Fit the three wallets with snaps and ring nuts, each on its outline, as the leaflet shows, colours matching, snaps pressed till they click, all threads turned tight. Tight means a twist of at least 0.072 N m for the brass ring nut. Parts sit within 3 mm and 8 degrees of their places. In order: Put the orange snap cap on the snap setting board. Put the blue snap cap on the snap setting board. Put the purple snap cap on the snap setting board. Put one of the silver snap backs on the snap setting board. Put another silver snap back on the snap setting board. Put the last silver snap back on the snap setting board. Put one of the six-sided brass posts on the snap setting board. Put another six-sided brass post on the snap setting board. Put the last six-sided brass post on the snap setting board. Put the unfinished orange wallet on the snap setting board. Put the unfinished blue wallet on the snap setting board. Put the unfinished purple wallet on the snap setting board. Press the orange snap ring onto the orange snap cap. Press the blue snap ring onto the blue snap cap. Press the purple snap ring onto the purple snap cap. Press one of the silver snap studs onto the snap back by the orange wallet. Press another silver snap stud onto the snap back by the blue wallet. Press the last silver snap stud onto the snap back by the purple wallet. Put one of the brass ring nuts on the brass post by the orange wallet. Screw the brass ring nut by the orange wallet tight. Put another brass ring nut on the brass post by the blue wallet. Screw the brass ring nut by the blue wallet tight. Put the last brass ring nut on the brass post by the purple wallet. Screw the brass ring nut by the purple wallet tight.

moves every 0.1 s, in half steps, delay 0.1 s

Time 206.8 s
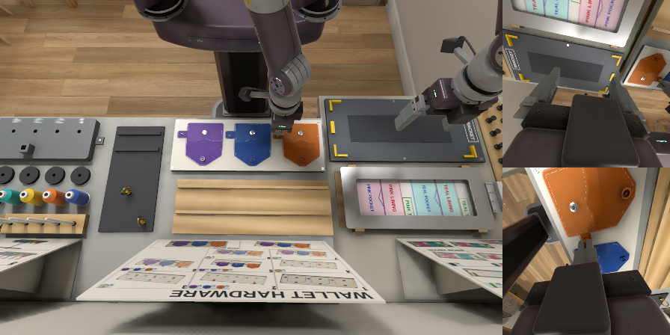C571 R520665330501600499482499402003e489552359 L595634319499600501400499501094e565533363

R502504502500602500500
R502504502500604498500
R500504500500604498500
R500504500500606498500
R500504500500606498500
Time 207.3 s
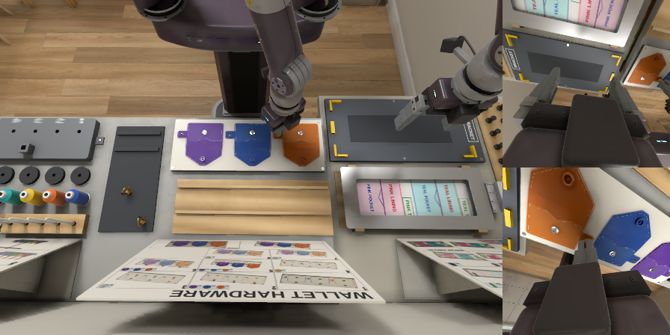C571 R521665331500600500409500458003e490552359 L595634319499600501400499501094e565533363

R500504500500606498500
R500504500500604498500
R500504500500604500500
R500504500500606500500
R500504500500606498500
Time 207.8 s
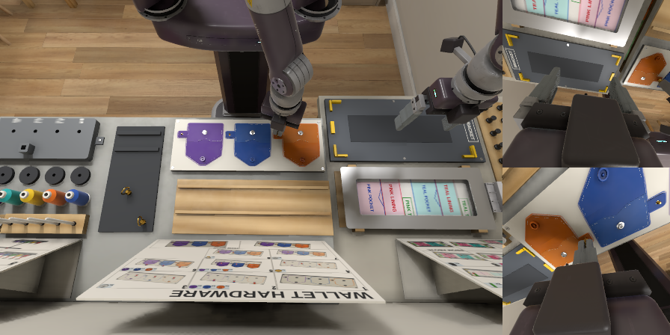C571 R521665331500600499415500552003e490552359 L595634319499600501400499501094e565533363

R500504500500606498500
R500504502500606498500
R498504502500606498500
R498504502500598498500
R498504502500562498500
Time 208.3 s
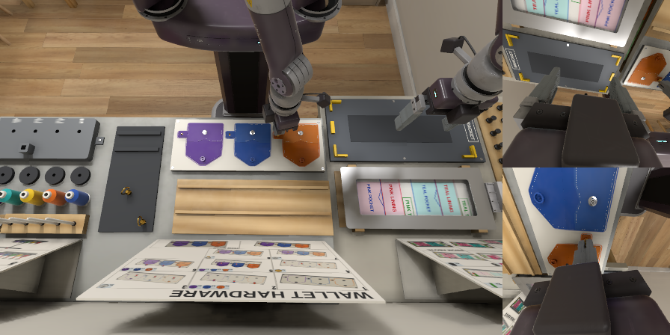C571 R520665330501600500499500600003e490552359 L595634319499600501400499501094e565533363

hold
R498504502498506500500
hold
hold
R498498502500500500500
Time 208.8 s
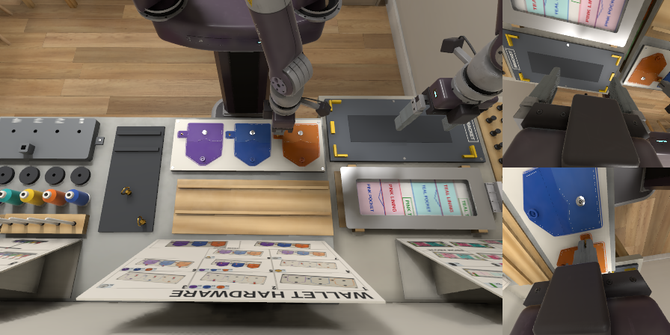C571 R520665330500600499504501600003e490552359 L595634319499600501400499501094e565533363

hold
hold
hold
R498498502500500500513
hold
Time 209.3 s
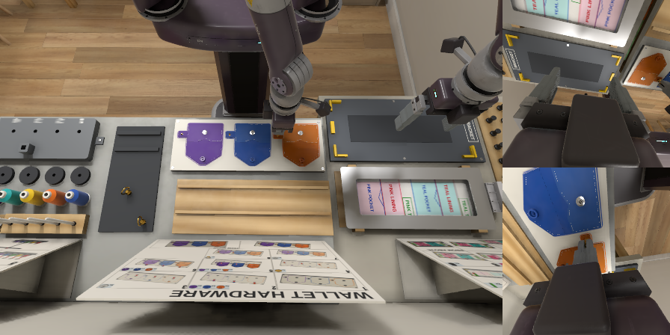C571 R520665331500600499503501600016e490552359 L595634319499600501400499501094e565533363

hold
R498486502
R496468500498500498500
R469470481498492498500
R433486458500482500500
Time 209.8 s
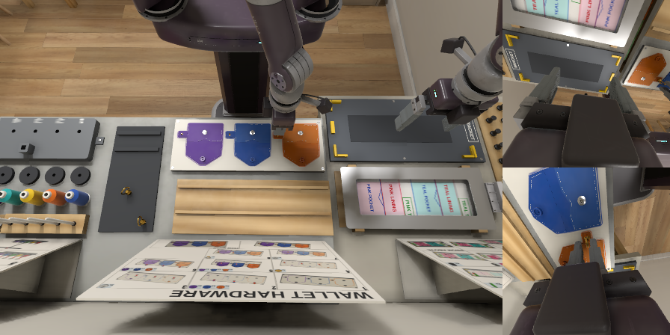C571 R518660329501600498501502600016e486548360 L595634319499600501400499501094e565533363

R415496442502468500500
R409498438500454500500
R407500438500446502500
R407500440500442502500
R407498440498442502500
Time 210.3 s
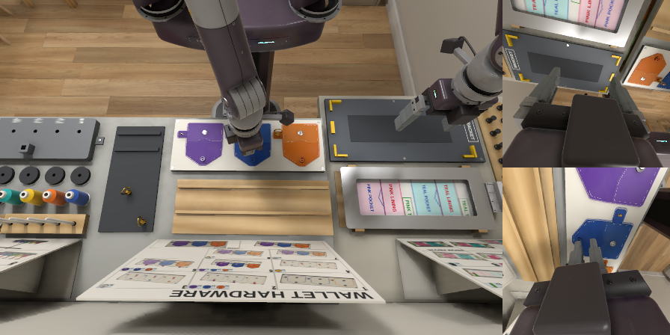C571 R494660312501600500460501592016e473548350 L595634319499600501400499501094e565533363

R405498438498444502500
R405500438498444502500
R407500438500444502500
R407500438500444502500
R405498438498442502500
